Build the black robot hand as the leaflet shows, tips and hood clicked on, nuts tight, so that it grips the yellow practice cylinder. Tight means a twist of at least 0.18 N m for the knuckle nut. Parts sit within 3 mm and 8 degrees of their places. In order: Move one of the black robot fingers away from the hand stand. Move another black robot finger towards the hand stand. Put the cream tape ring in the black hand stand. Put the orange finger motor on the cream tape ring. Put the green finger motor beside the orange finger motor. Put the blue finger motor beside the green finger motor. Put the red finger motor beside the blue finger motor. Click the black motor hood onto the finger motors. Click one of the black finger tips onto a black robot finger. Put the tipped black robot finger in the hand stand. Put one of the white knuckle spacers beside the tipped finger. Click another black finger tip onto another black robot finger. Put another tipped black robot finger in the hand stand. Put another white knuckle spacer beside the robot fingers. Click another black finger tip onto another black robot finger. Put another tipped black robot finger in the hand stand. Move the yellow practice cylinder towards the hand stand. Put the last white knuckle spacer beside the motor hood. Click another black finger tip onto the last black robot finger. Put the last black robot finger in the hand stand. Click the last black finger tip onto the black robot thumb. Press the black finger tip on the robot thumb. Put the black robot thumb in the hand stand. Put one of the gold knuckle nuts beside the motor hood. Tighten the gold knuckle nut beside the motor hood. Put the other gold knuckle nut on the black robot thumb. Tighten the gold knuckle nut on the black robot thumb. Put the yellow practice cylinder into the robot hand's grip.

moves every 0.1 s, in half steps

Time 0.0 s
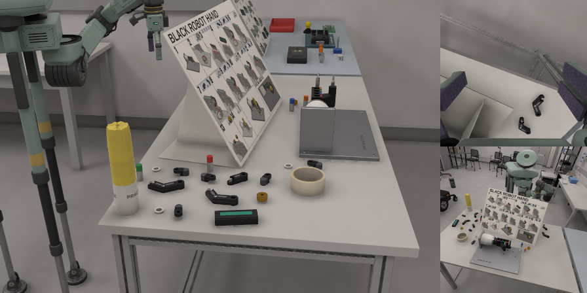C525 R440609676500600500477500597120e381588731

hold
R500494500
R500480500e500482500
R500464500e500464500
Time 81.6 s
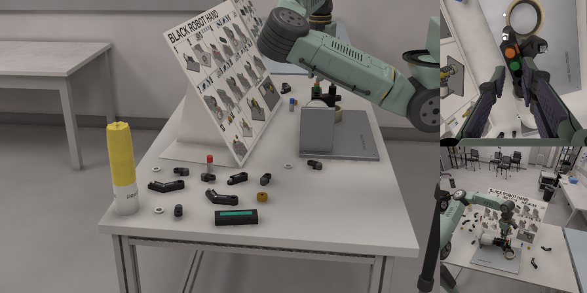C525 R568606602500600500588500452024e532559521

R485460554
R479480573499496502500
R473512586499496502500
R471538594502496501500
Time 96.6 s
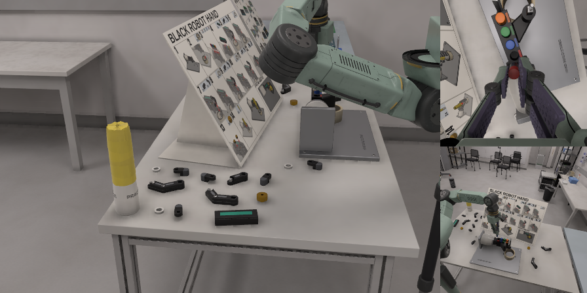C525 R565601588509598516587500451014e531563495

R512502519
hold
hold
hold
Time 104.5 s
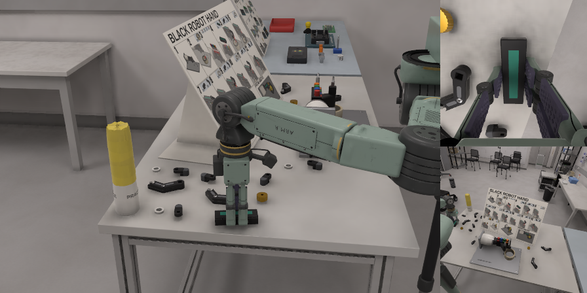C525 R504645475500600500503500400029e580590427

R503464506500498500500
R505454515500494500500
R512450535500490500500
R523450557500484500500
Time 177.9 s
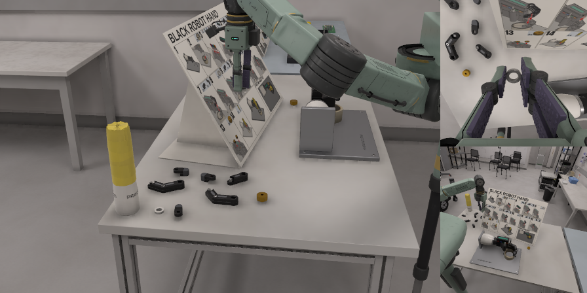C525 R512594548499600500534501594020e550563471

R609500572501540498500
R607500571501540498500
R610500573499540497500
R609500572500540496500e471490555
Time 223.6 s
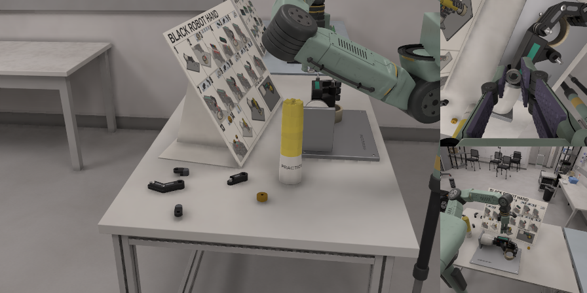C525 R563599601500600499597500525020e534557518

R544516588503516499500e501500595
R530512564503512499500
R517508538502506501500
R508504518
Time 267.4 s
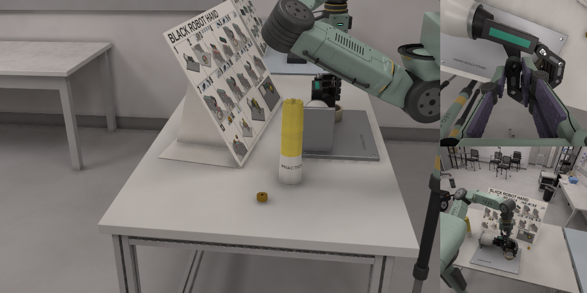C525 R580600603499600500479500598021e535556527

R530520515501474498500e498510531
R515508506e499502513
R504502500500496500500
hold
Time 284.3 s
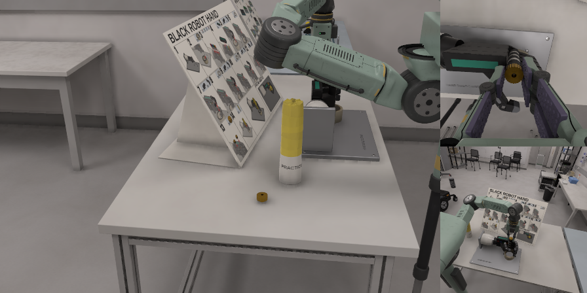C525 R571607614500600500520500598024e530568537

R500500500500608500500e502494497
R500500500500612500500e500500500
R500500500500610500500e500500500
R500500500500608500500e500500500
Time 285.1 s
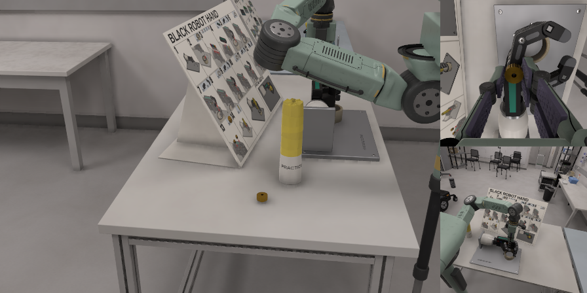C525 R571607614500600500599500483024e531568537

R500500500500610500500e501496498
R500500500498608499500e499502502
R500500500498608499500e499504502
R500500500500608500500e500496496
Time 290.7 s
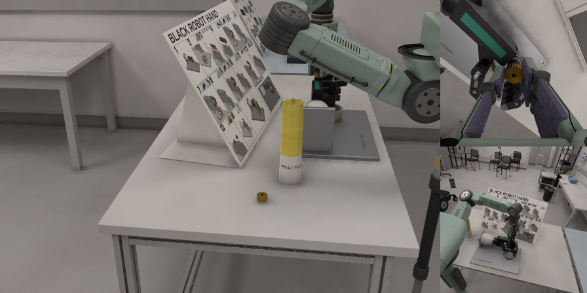C525 R571607614500600500440500580024e534558532

R499500502500508500500
R499500502500546500500
R499500502500588500500e483544518
R499500502500606500500
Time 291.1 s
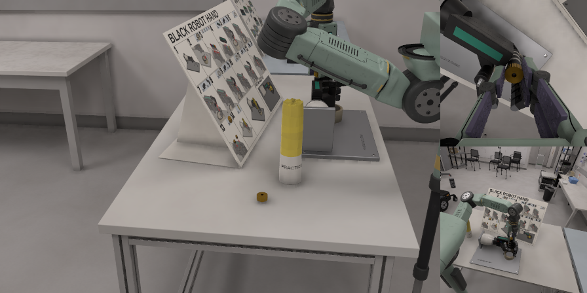C525 R571607614500600500469500595024e532563534

R499500502500610500500
R499500502500612500500e493522508
R499500502500610500500e498508503
R499500502500612500500e500500500
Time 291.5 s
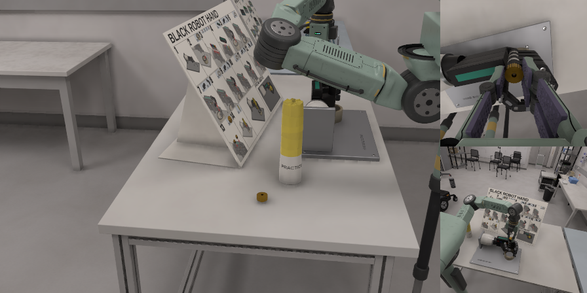C525 R571607614500600500547500588024e531568536

R499500502500614500500e499504502
R500500500500612500500e500500500
R500500500500610500500e503494499
R500500500500608500500e500500500
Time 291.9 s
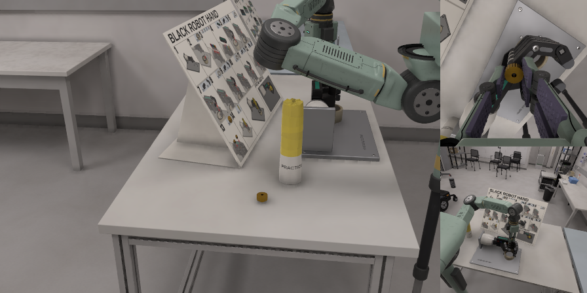C525 R571607614500600500597500524024e531568536

R500500500500610500500e500502500
R500500500500608500500e499504502
R500500500500610500500e499504502
R500500500500608500500e499502502
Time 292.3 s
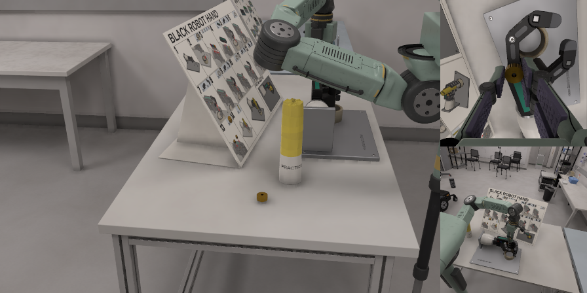C525 R571607614500600500584500446024e530569536

R500500500498612499500e503492499
R500500500498610499500e499502502
R500500500500608500500e500500500
R500500500500612500500e500500500
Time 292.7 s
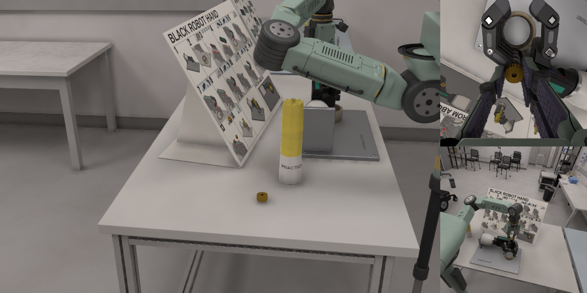C525 R571607614500600500527500404024e530569537

R500500500500608500500e501496498
R498500499500610500500e499504502
R498500499500608500500e500502500
R498500499500610500500e502494497
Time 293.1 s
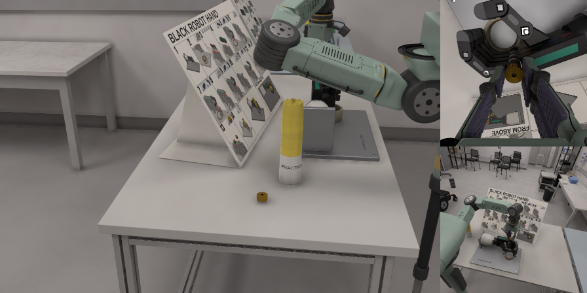C525 R571607614500600500440500420024e530569537

R498500499500610500500e501498498
R498500499500608500500e500500500
R498500499500612500500e499504502
R498500499500610500500
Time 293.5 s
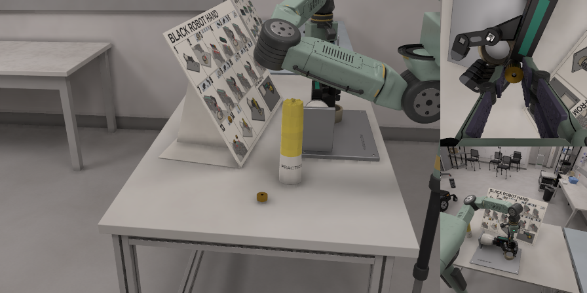C525 R572608614500600500400500491024e530569537

R498500499500600500500
R497500501500564500500
R497500501500524500500
hold
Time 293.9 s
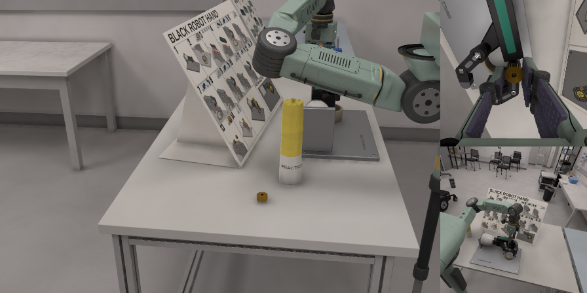C525 R572608614500600500408500538024e529574539

hold
R497500501500498500515
R497500501500498500506
hold
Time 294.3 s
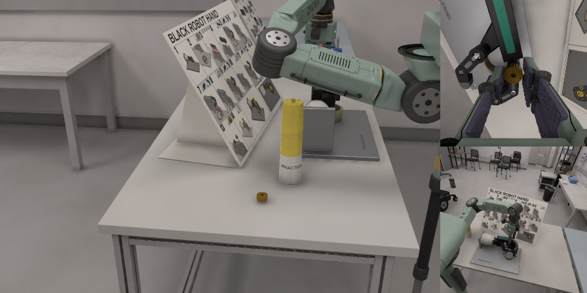C525 R571608614500600500408500539029e529574539

hold
R503500499500492500500
R502500501500454500500
R500500500500414500500
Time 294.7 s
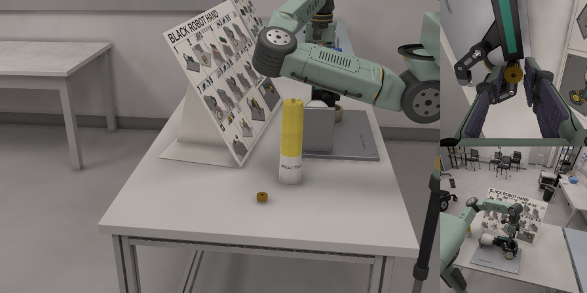C525 R571608614500600500403500524030e530573538

R500500500500396500500e511452476
R500500500500390500500
R500498500500392500500
R500498500500390500500e510472487
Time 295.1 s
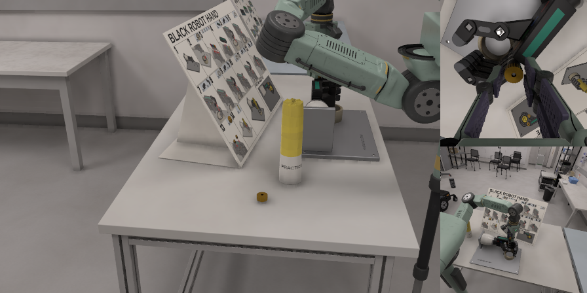C525 R571608614500600499415500447030e533562534

R498500499500392500500e505486491
R500500500500392500500e502494497
R500500500502392501500e502494497
R500500500502392501500e498502499
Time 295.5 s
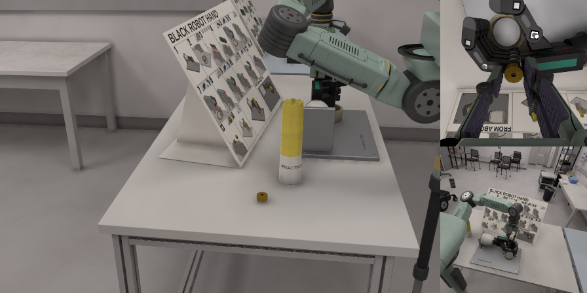C525 R571607614500600500471500404030e533560533

R500500500500390500500e500500500
R500500500500390500500e500502500
R500500500500390500500e499504502
R500500500500394500500e501498498
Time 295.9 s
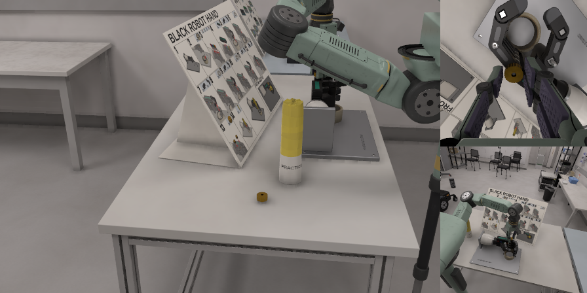C525 R571608614500600500559500419030e533560533

R500500500500392500500e499502502
R500500500500390500500e500500500
R500500500500390500500e500500500
R500500500500392500500e499504502
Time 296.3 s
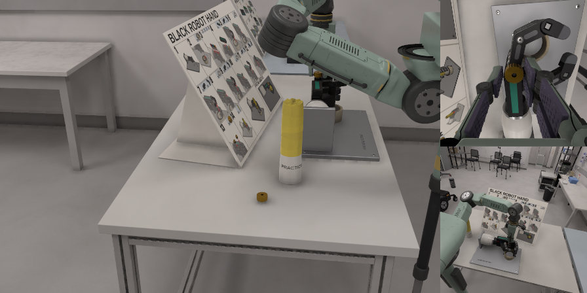C525 R571608614500600500599500488030e533560533

R500500500500390500500e500500500
R500500500500390500500e499504502
R500500500500390500500e500500500
R500500500500392500500e500500500
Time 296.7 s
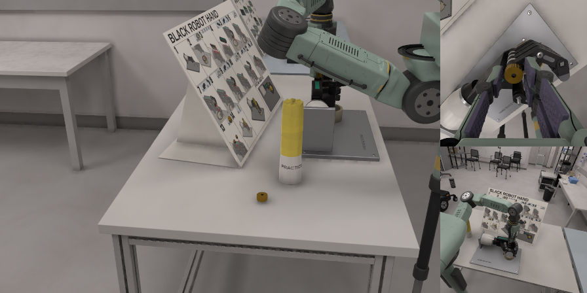C525 R571608614500600500576500565030e533560533

R500500500499392502500e498504503
R500500500500392500500e502498501
R500500500500392500500e502494497
R501500498500392500500e504490498
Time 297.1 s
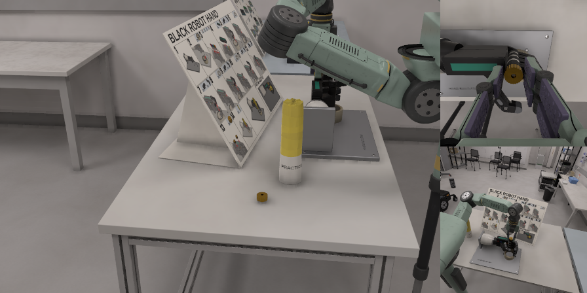C525 R571608614500600500515500599030e533560533

R502500501500388500500e503492499
R500500500500396500470e503494499
R500500500500436500500
R498500499500476500500
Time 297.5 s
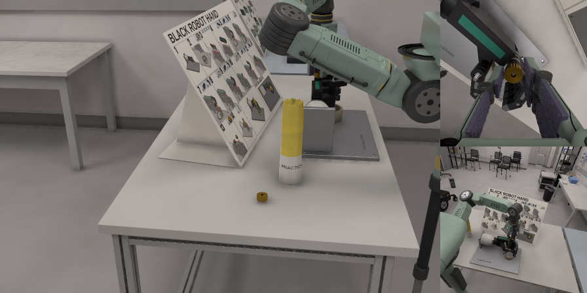C525 R571608614500600500443500582028e534558532

hold
hold
hold
R499500502500508500500
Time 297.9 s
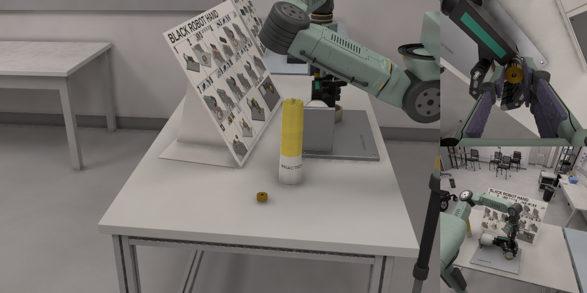C525 R571608614500600500439500579024e534558532

R499500502500546500500
R499500502500586500500e484542516
R499500502500606500500
R499500502500612500500
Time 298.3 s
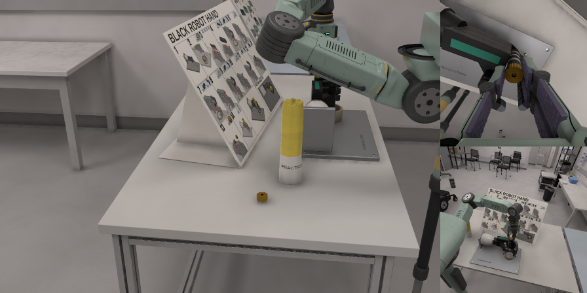C525 R571608614500600500477500597024e532565535

R499500502500612500500e492524509
R499500502500610500500e496516507
R499500502500612500500e500500500
R499500502500612500500e500500500
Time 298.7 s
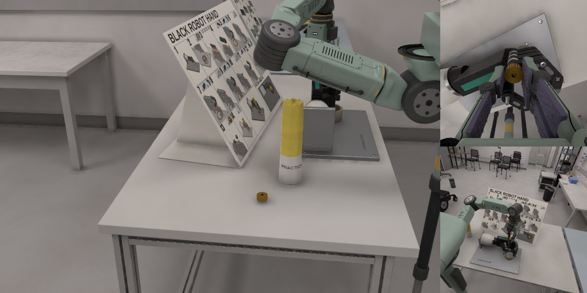C525 R571608614500600500565500576024e531568537

R500500500500610500500e501496498
R500500500500610500500e499504502
R500500500500610500500e500500500
R500500500500610500500e502494497
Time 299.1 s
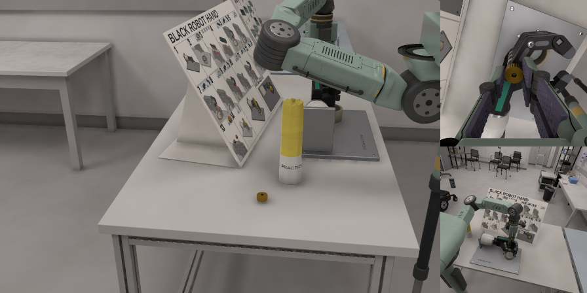C525 R571608614500600500599500514024e530569537

R500500500500608500500e500500500
R500500500500610500500e500500500
R500500500500610500500e499504502
R500500500498608499500e498502499
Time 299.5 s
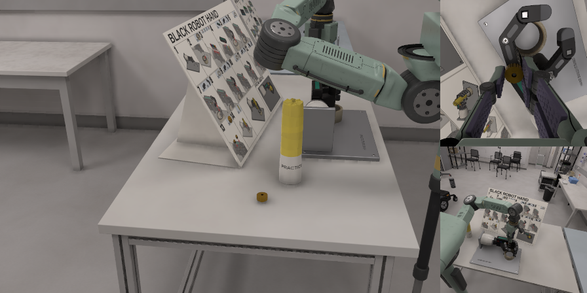C525 R571608614500600500571500430024e530569536

R500500500498610499500e499502502
R500500500500610500500e502494497
R500500500500610500500e499504502
R500500500500612500500e500500500
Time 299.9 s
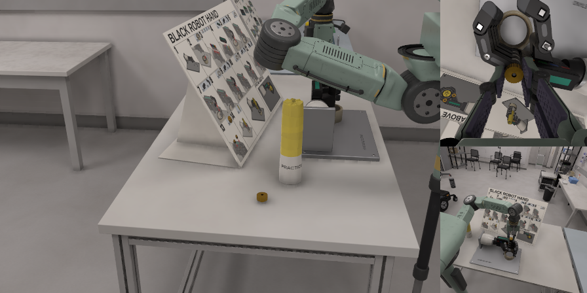C525 R571608614500600500508500400024e530569537

R498500499500610500500e500500500
R498500499500610500500e501496498
R498500499500610500500e499504502
R498500499500608500500e500500500
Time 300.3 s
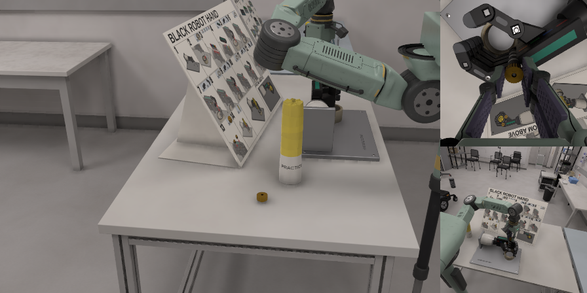C525 R571608614500600500424500435024e530569536

R498500499500608500500e499504502
R498500499500610500500e500500500
R498500499500608500500
R498500499500602500500
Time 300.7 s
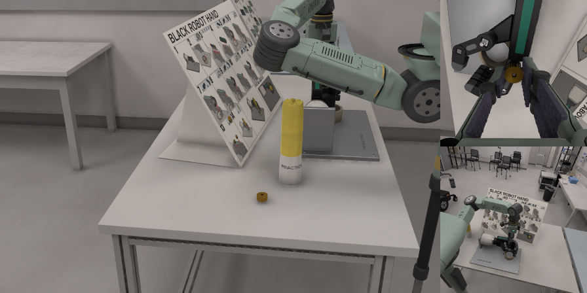C525 R572608614500600500400500500024e530571537

R497500501500564500500
R497500501500522500500
hold
hold
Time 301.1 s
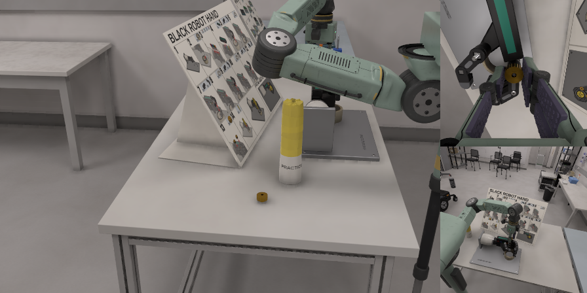C525 R572608614500600500408500538024e529574539

R497500501500498500514
R497500501500498500506
hold
hold
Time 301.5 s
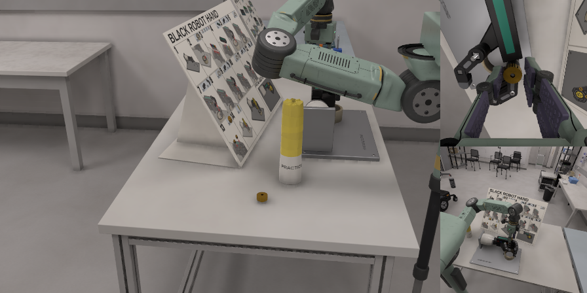C525 R571608614500600500407500538030e529574539

R503500499500494500500
R503500499500458500500e506474490
R500500500500418500500
R500498500500400500500
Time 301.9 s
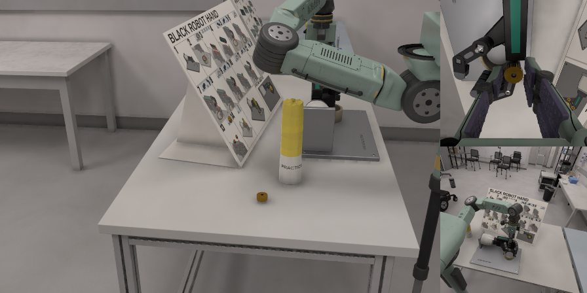C525 R571608614500600500400500508030e530570537

R500500500500394500500
R500500500500396500500
R500500500500396500500
R500500500500396500500e507482492
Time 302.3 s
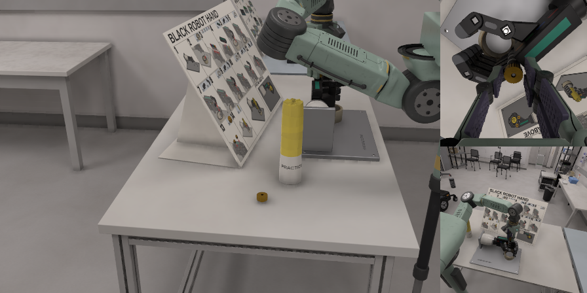C525 R571608614500600500424500435030e533560533

R500500500500398500500e497506501
R499500502500396500500e498502499
R500498500500396500500e499500497
R500498500500396500500e502496497
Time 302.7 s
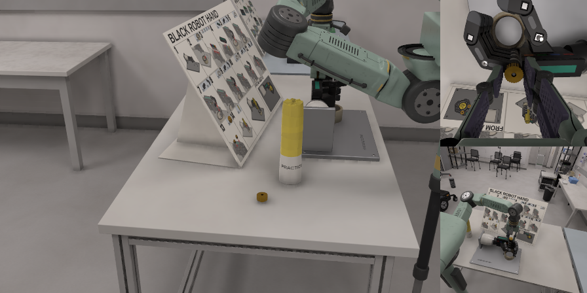C525 R571608614500600500491500400030e533560533

R500500500500396500500e497506501
R500500500500396500500e497504501
R500502500500398500500e499504502
R500500500499394502500e502494497
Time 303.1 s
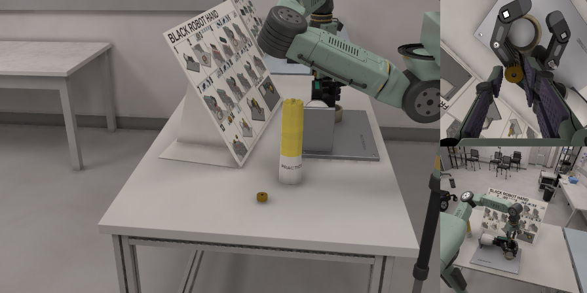C525 R571608614500600500563500423030e533561533

R500500500500396500500e501498498
R500500500500396500500e497504501
R500500500500396500500e500500500
R500500500500398500500e501498498
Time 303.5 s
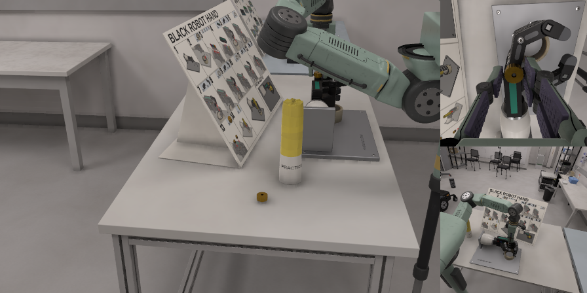C525 R571608614500600500598500480030e533560533

R500500500500394500500e502496497
R500500500500396500500e499504502
R500500500499398502500e499502502
R500500500499396502500e497504501
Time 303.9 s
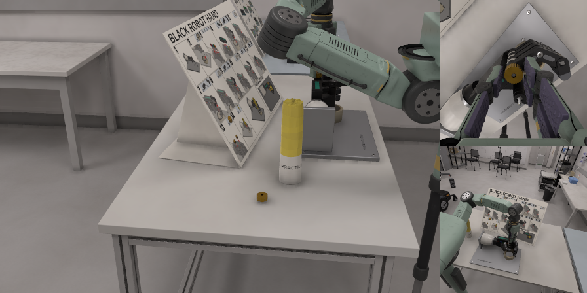C525 R571608614500600500577500563030e533560533

R500500500500398500500e501496498
R500500500500396500500e501498498
R500500500500398500500e499504502
R500500500500398500500e500500500
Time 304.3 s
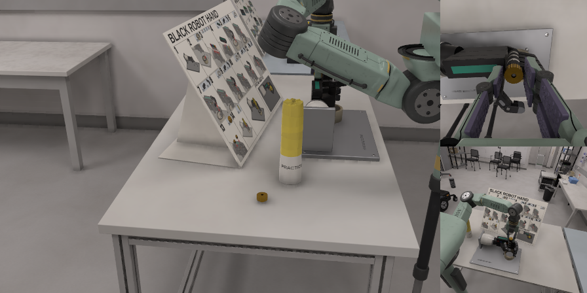C525 R571608614500600500512500599030e533561533

R500500500500396500500e500498500
R500500500500394500500e502494497
R500500500500404500470
R500500500500438500500
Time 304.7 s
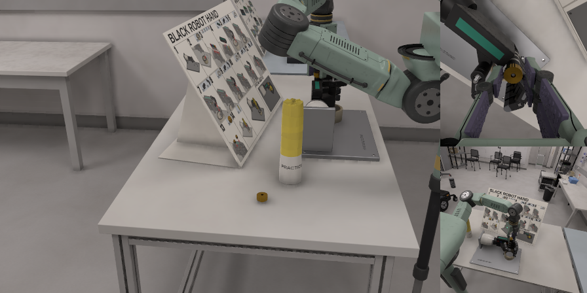C525 R571608614500600500447500585030e534558532

R500500500500478500500
R500500500500496500500
hold
hold
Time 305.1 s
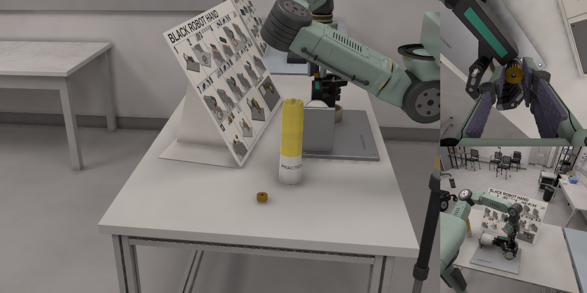C525 R571608614500600500432500573024e535556532

R500500500500508500500e495510504
R500500500500546500500e488528509
R500500500500586500500
R500500500500606500500
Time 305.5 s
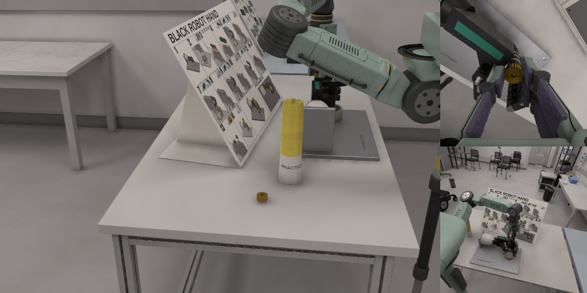C525 R571608614500600500452500588024e533561533

R500500500500608500500e484550521
R500500500500610500500
R500500500500608500500e494516506
R500500500500610500500e502492497
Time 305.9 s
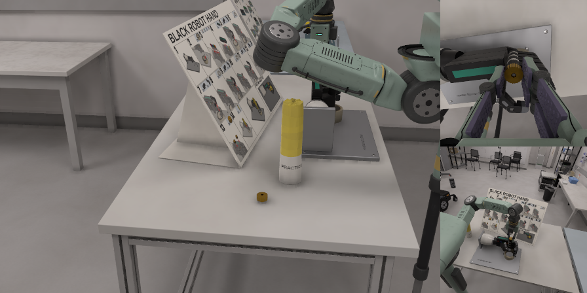C525 R571608614500600500529500596024e530569537

R500500500500610500500e501496498
R500500500500608500500e500500500
R500500500500608500500e499504502
R500500500500610500500e500500500
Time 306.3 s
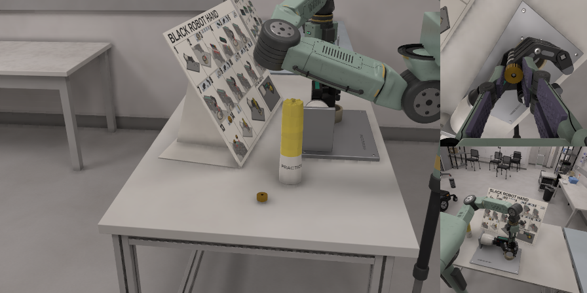C525 R571608614500600500594500534024e530569536

R500500500498608499500e499502502
R500500500498610499500e501494498
R500500500500610500500e499504502
R500500500500606500500e501498498
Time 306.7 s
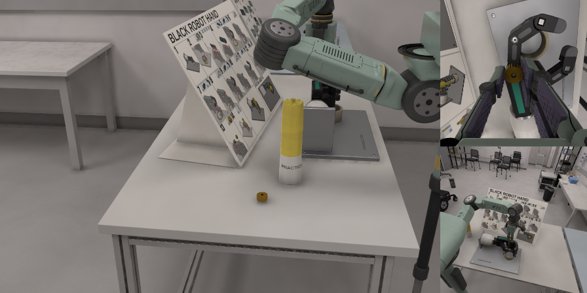C525 R571608614500600500589500455024e530569537

R500500500500606500500
R500500500500586500500e499506502
R500500500500560500500e503488495
R500500500500548500500
